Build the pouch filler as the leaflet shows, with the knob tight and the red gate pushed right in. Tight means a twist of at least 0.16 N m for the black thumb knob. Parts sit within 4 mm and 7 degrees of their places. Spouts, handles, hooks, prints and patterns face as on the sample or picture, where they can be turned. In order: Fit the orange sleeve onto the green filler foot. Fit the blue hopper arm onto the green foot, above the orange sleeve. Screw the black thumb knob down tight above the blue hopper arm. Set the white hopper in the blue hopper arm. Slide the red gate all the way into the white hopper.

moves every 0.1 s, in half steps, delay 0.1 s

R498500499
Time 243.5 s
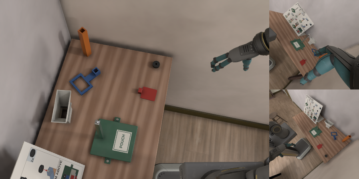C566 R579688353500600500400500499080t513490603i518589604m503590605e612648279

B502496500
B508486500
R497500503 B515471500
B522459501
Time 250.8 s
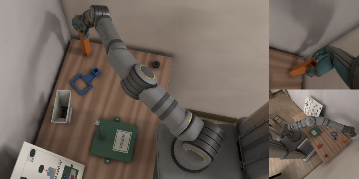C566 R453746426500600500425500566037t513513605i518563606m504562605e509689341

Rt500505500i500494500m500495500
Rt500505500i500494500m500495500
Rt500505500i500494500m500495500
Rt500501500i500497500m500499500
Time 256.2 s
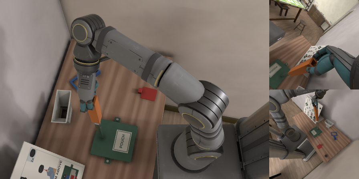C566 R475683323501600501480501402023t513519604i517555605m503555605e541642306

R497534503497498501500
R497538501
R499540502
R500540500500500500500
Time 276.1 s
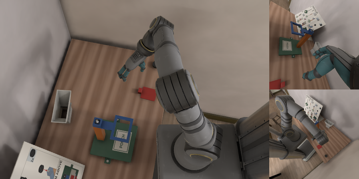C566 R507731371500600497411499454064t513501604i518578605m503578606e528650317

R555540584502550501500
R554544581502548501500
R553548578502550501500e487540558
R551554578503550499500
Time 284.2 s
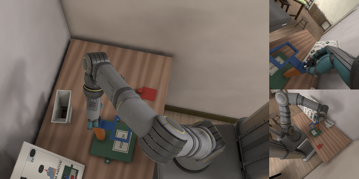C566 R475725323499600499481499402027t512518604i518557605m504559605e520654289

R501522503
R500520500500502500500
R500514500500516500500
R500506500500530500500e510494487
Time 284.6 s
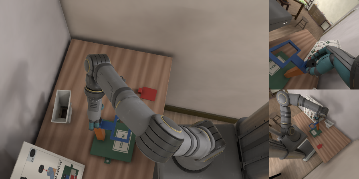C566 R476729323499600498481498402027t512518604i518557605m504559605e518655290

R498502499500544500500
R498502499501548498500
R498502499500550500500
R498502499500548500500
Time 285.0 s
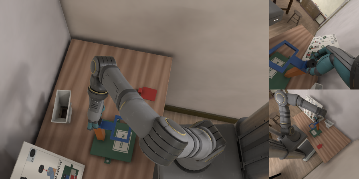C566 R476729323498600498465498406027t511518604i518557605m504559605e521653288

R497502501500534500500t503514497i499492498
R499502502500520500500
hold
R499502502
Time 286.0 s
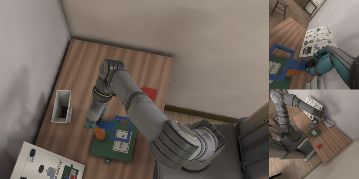C566 R475729323498600499442498418029t512517604i517558605m504560605e525651286

Rt500498500i500502500m500502500
Rt500497500i500503500m500503500
Rt501493500i500510500m500507500
Rt501495500i500509500
Ri500506500
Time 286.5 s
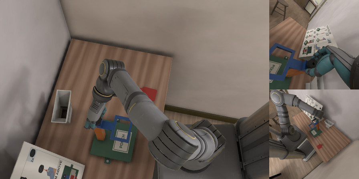C566 R475729323498600499442498418035t512514604i517561606m504563605e525651286

hold
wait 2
R494500495501500498500
R483502488502500496500
R483502479502500495500e497508481
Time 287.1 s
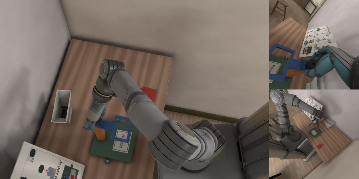C566 R475729323498600499442498418046t512510604i517569606m504568605e525651286

R493502473e508504477
R502500466e518498475
R502500461t501505500
R493500462t502508500
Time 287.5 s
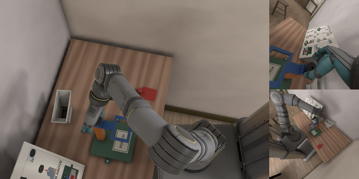C566 R474730320500600500442500418052t511504604i517569606m504568605e526652283

R479500464t501511500
R468500475t498512500
R458502486t496512500
R458502505t494508500
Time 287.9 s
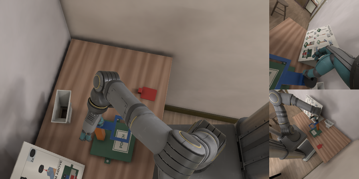C566 R472730314501600500442501419047t518508604i517569606m504568605e528652280

R463502523t493504500
R477500536t493500500
R492500542t494497500e472512518
R508500541t496494500
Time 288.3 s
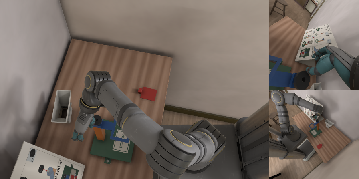C566 R466730315501600500442501418037t513519604i517569606m504568605e523654282

R521502536t498491500
R532502525t501489500
R538500513t503489501
R538500497t507490501
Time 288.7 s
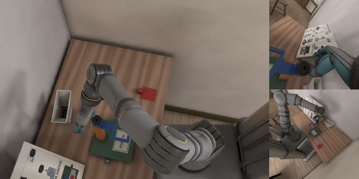C566 R467730320500600500442500418039t506517604i517569606m504568605e521654284

R535500481t510494501
R523500469t511498501e529490480
R510500463t510503501e524494476
R495500463t507507500
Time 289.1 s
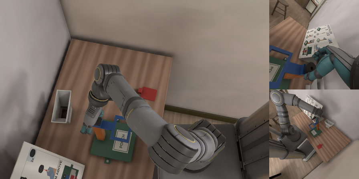C566 R474730319500600500442500418054t511501604i517569606m504568605e525652283

R481500465t504509500
R469502475t500510500
R461502489t497509500
R460500506t495506500
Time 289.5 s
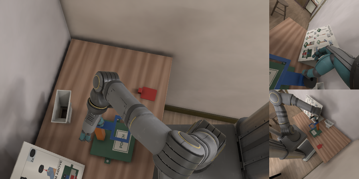C566 R472730313500600500442500418048t519507604i517569606m504568605e527652280

R465500524t493504500
R477500536t492500500
R492502542t492497500
R509502543t493493500e482508516
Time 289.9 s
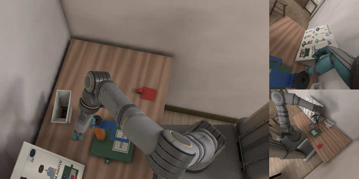C566 R466730315501600500442500419038t516518604i517569606m504568605e523654281

R522502538t496490501
R533502528t499488501
R540502514t502488501
R540500498t505490500
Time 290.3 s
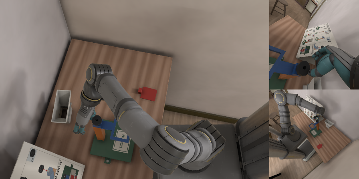C566 R468730321500600500442500418042t506514604i517569606m504568605e521654284

R535500481t509494500
R523500469t510498500
R510500463t509502501e523492478
R495500463t506505501e514498478
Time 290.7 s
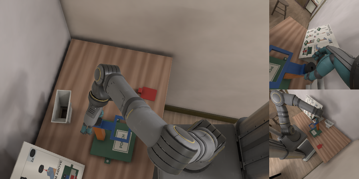C566 R474730319500600500442500418054t510502604i517569606m504568605e525652283

R481500465t503507500e505504480
R469500475t500510500
R460500486t498511500
R458500505t495510500
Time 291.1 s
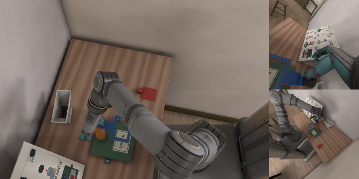C566 R472730314500600500442500418052t519504604i517569606m504568605e527652279

R463502523t493506500
R477502536t491502500
R492502542t492498500
R509502543t493494500
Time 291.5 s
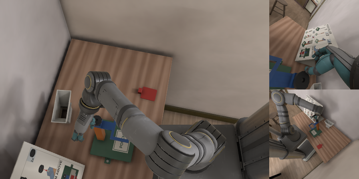C566 R466730315501600500442501419037t516518604i517569606m504568605e523654281

R522502543t496491501
R534502533t499488501e498498510
R542500519t502488501
R543500497t505490500
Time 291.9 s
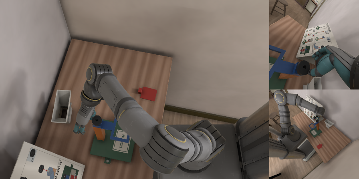C566 R468731321500600500442500418041t506515604i517569606m504568605e521654284

R540500479t507494500
R526500466t507498500
R510500458t506502500
R492500459t504504501
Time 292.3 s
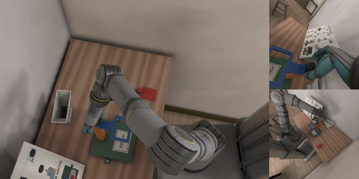C566 R475731319500600500442500418052t511503604i517569606m504568605e525652282

R478500462t502505501e507506479
R464500473t500505501e491512485
R454500486t498506500e477516492
R452500505t497505500
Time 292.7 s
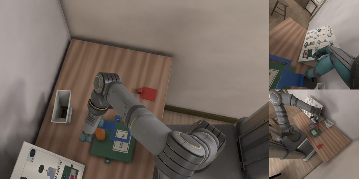C566 R472731313500600500442500418049t517507605i517569606m504568605e527652279

R455500526t495504499
R470502542t494501499
R490502551t495499499
R511500549t495496500
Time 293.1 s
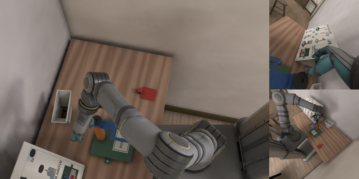C566 R466731314501600500442501418042t515514604i517569606m504568605e522655281

R528500541t498495500
R537500530t500493501
R542500514t502494501e513490499
R541498507t504494501e517490497
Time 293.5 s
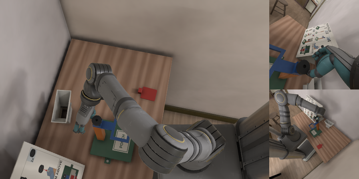C566 R467731321500600500442500418042t508513604i517569606m504568605e520655284

R536496507t506497500e514492498
R526496510t506499500
Rt503502500
Rt501502500
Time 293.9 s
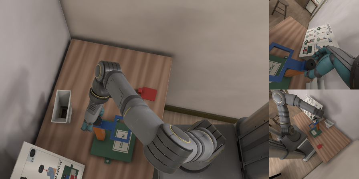C566 R474731323500600500442500418049t512507604i517569606m504568605e523653284

Rt500503500
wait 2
R494502493
R489502484
R496502474
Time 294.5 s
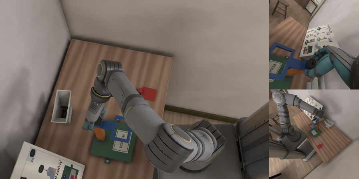C566 R475730323500600500442500418046t513510604i517569606m504568605e523653284

R504500467
R506500461t500502500
R497500457
R483500460t500507500e512502477
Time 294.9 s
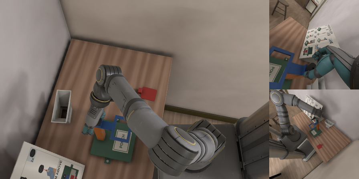C566 R475731319500600500442500418051t512505604i517569606m504568605e526652282

R470500465t499508500e500508480
R460500478t497509500e485512489
R452500494t496508500e474514499
R454500514t495505500
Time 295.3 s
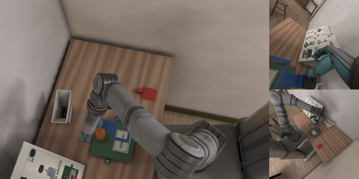C566 R472731313501600500442501419046t517510605i517569606m504568605e527653279

R464502532t494502499
R483502543t498498500
R501500547t500496500
R519500541t501494500
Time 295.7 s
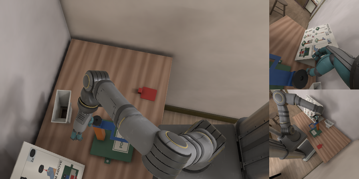C566 R465731316501600500442501418040t511515604i517569606m504568605e521655281

R531500534t502492500
R539500520t503492500e510492502
R542500510t504493501
R539498506t506495501
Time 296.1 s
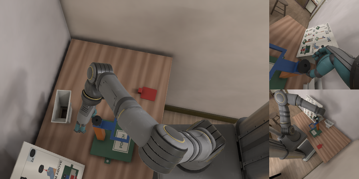C566 R469731322500600500442500418045t508511604i517569606m504568605e520655284

R532496508t507499501
R519496511
R510498507t500503500
Rt498503500
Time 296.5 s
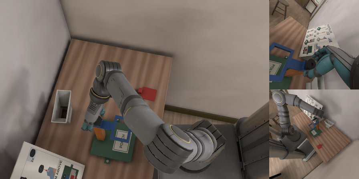C566 R474731323500600500442500418049t515506605i517569606m504568605e523653284

Rt498503500
hold
hold
R493500492
R488502484
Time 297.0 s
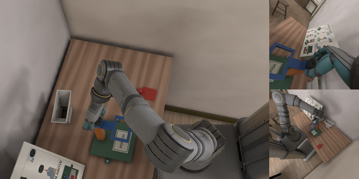C566 R475731323500600500442500418046t513509605i517569606m504568605e523653284

R493502473
R503500469
R504500462e523496478
R498500460t501506500e520498476
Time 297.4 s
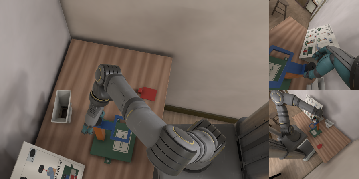C566 R474731320500600500442501418051t512504605i517569606m504568605e524652283

R485500460t501508499e510502478
R472500465t499510499e501504483
R461500478t497511499e488510492
R454500495t495508499
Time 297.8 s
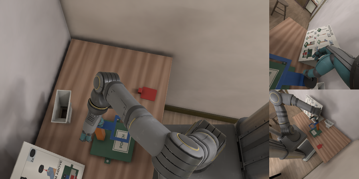C566 R472731313501600500442501418047t517509604i517569606m504568605e527652279

R456500515t494505500
R466502531t494501500
R484500541t496498500
R500500544t499496501
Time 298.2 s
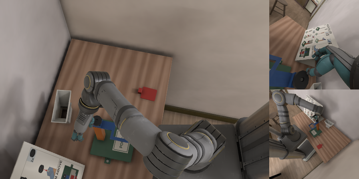C566 R466731315501600500442500418039t512517604i517569606m504568605e522655280

R518500539t500494501
R530500531t501492501
R538500519t503492501e510492502
R540500509t504493500e514492498
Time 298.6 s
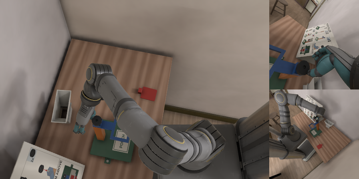C566 R467731321500600500442500418041t508514604i517569606m504568605e520655284

R536498507t507495500e512492497
R533498510t508498500
R522496510t507500500
R512498508t501502500
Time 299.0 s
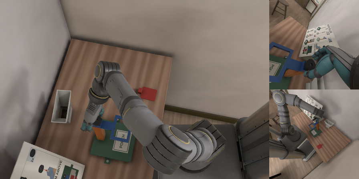C566 R473731323500600500442500418049t513507604i517569606m504568605e522654284

Rt499503500
Rt498503500
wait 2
R493500492
R488502484
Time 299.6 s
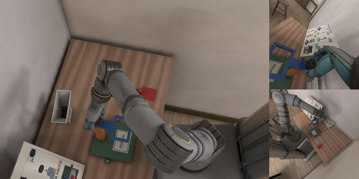C566 R475730323500600500442500418046t513509604i517569606m504568605e523653284

R493502473
R501502468
R504500462
R498500460t500506500
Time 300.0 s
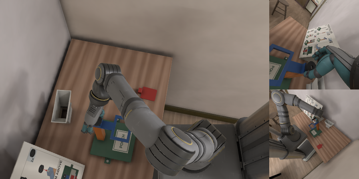C566 R474731320500600500442501418050t512505604i517569606m504568605e524653282

R484500462t501508501e512502479
R472500465t499510500e501508483
R460500478t497511500e487512490
R455500493t495509500e476514500
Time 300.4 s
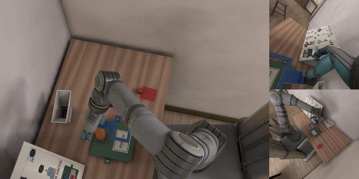C566 R473731314500600500442501419049t517506605i517569606m504568605e527653279

R457500513t493507500
R468502532
R484500541t498498500
R500500544t501495500
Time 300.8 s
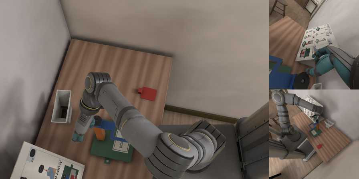C566 R466731314501600500442501418040t511516605i517569606m504568605e522655280

R516500538t502493500
R530500531t502491500
R539500520t503490500
R542500510t505491500e516490498
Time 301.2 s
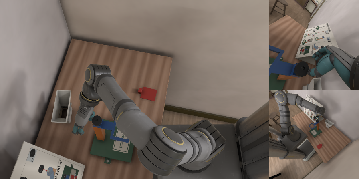C566 R467731321500600500442500418041t509515604i517569606m504568605e520655283

R539498506t508494500e515492496
R533496510t509497500
R521496512t506501500
Rt500503501
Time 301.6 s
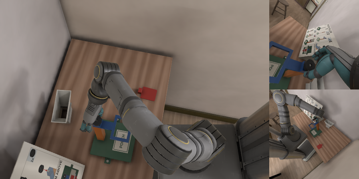C566 R473731322500600500442500418050t514505604i517569606m504568605e522654284

Rt497504501
hold
hold
Rt499504500i500495500m500495500
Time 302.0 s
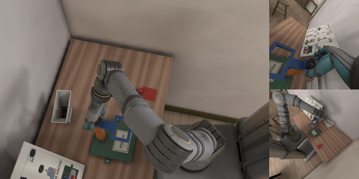C566 R475731323500600500442500418047t513509605i517569606m504568605e522653284

hold
Rt500504500i500495500m500495500
Rt500504500i500494500m500495500
Rt500505500i500494500m500495501
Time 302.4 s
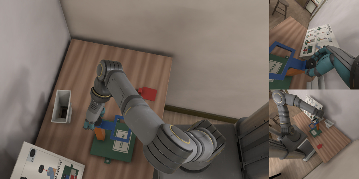C566 R475731323500600500442500418038t513513605i517564606m504563605e522653284

Ri500494500m500495500
Rt500505500i500494500m500495500
Rt500500499i500499500m500494500
Rt500507498i500495498m500498499
Rt501516496i500489497m500496498
Rt502525493i500484495m500493497
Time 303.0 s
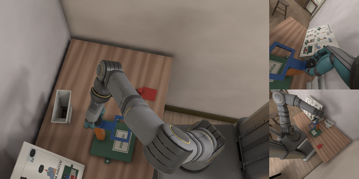C566 R475731323500600500442500418029t513516604i518558605m504558606e522653284

Rt502526493i499484495m500492497
R499498502500508500500i499483495
R499498502500520500500t503525493m500492497
R499498502500534500500
R499500502500542500500
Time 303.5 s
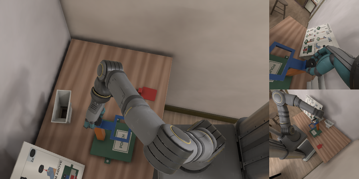C566 R475731323500600500439500420027t512517604i518557605m504557605e523653284

R497500501500546500500e521500468
R499498502500546500500
R498498504500546500500
R498498504500546500500t507525493
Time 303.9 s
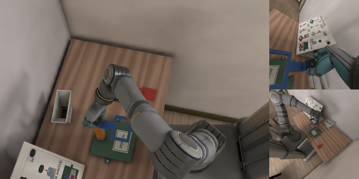C566 R475731323500600500422500437027t510517604i518557606m504558605e526653279

R497498503500546500500
R496498505500548500500
R498498505502540501500
Rt508525493m500491497
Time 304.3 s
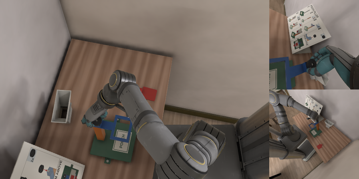C566 R475731323501600500409500459027t510517604i519556605m504558605e530654273

hold
hold
hold
R498500505500514500500
